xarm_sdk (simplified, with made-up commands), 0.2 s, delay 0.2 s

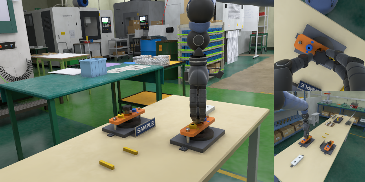R 655 -145 101, 0 1 -100, 22 97 1, 33, tips 0 -28 176, 15 27 177, -15 28 178. Base. Camera 833 729 417, 5 -97 -25, -100 -3 -6
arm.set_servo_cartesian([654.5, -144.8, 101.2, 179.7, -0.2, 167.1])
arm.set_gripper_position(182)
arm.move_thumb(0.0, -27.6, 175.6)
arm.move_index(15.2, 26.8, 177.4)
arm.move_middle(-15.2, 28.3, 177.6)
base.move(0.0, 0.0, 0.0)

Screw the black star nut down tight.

arm.set_servo_cartesian([653.1, -144.4, 101.7, 180.0, 0.0, 126.0])
arm.set_gripper_position(100)
arm.move_thumb(0.0, -17.7, 172.6)
arm.move_index(15.2, 18.2, 174.9)
arm.move_middle(-15.2, 19.2, 175.0)
